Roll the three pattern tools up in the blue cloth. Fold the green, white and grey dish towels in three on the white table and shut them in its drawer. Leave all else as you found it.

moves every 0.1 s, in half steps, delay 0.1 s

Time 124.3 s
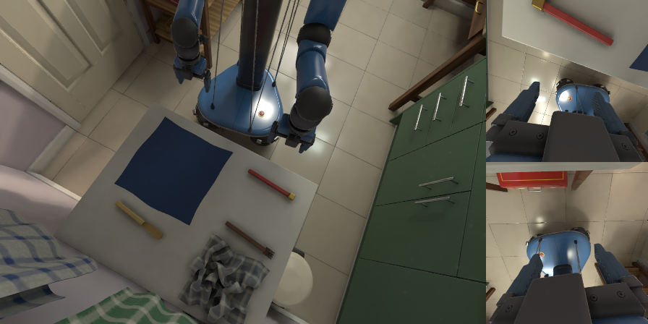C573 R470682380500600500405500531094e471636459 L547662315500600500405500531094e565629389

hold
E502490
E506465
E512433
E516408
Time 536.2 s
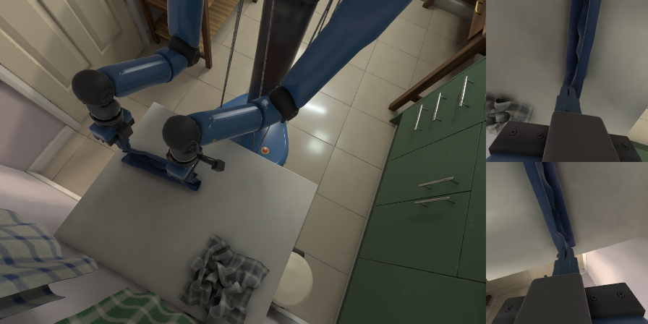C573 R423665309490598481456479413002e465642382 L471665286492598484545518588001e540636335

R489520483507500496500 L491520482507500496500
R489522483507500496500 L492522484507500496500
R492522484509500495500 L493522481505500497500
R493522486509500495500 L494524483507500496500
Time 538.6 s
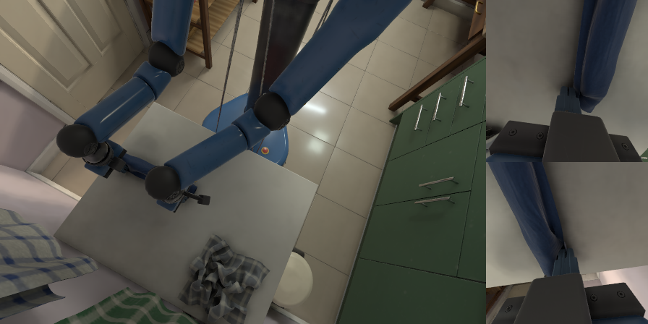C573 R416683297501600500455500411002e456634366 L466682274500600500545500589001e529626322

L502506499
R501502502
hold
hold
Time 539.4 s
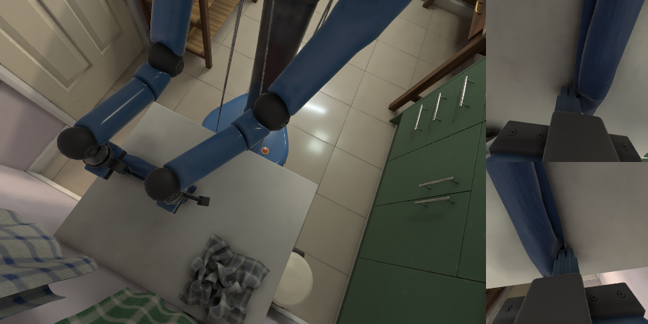C573 R416683297500600501455501411002e456634365 L465683273501600500545500589002e529625322

R498500496500500500511 L500500496500500500505
R498500496 L498498496
R498500496 L497498495
R494500492498500501500 L495498489
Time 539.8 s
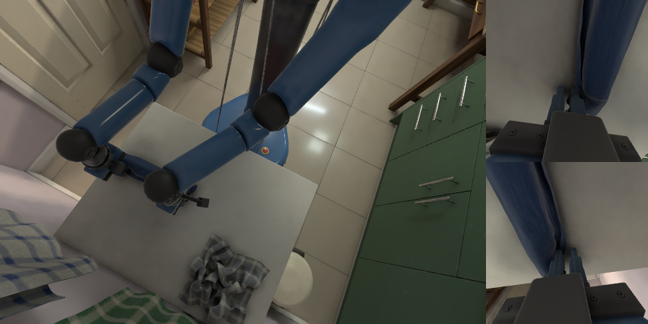C573 R416684296500600501455501411013e456633364 L465683272501600500545500589013e528625321

R490500485496500502500 L492498484498500501500
R488500481 L492500479496500502500
R488498481496500502500 L492498479496500502500
R487486482493500504500 L492488479496500504500
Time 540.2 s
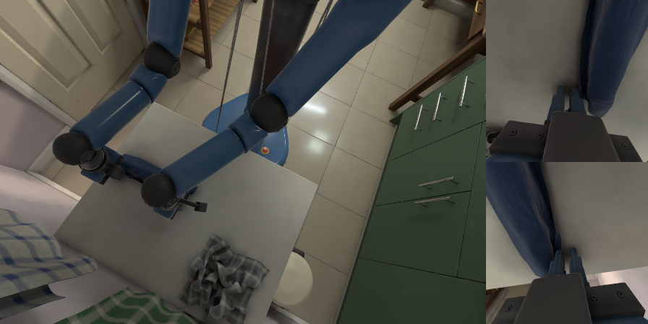C573 R414684293499600499455499411013e454632362 L464684269500600498545502589013e527622319

R486476485490500503500 L495476480493500508500
R485462488487498500500 L498462483492500511500
R483452493486498498505 L505452484491500513504
R478458505482498491500 L524454486496502518500
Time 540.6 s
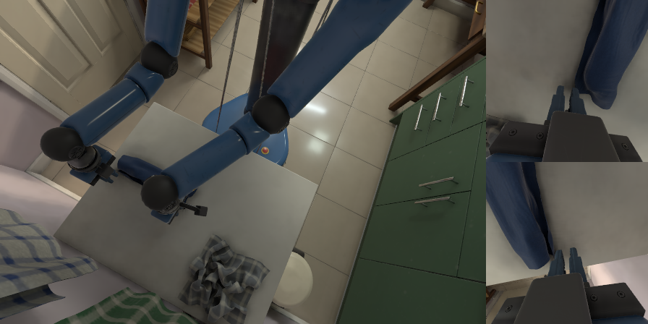C573 R411679290498600492455492411013e453631362 L463679265495600494545508589013e528623319

R471472517478496484511 L546464488501504520511
R464484527479496477500 L560474490505504524500
R463488532480496474514 L570478492509504527517
R461490533479494472500 L574478492511504526500
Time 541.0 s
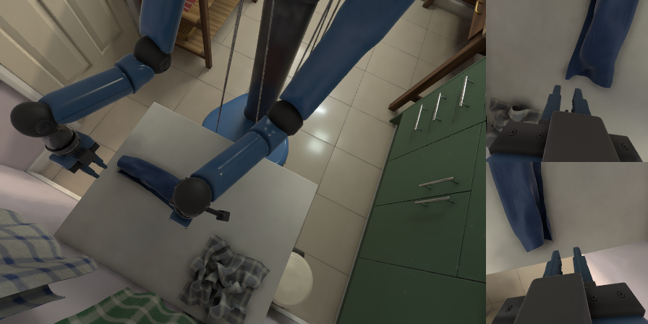C573 R403672294512596476456484412030e448631367 L473669261476597495545516588030e539630321

R464490531480494474500 L570480492510504524500
R477492521487496484500 L543488496505502515500
hold
L500500500
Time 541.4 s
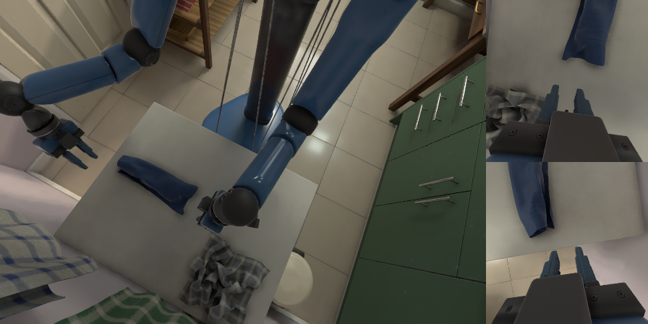C573 R397670299528590466456480412030e440630371 L485666260462593500544518588030e551636322

hold
R502500499499500498507 L500500500502500499507
R504502504499500494500 L499502503504502504500
R505506511498500487520 L499504507507502510521
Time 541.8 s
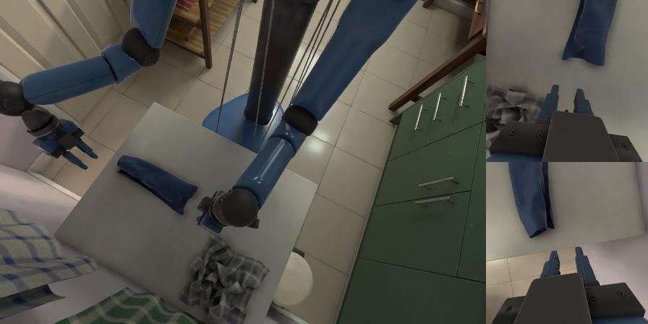C573 R397670299529589465456480412030e440630371 L485666260462593501544517588030e551636322

R509508518497498481500 L498506514512502514500
R512510523495496476517 L498508519517502516534
R512512523495496471500 L499510521518504518500
R512512523495498471514 L498510519517504521519
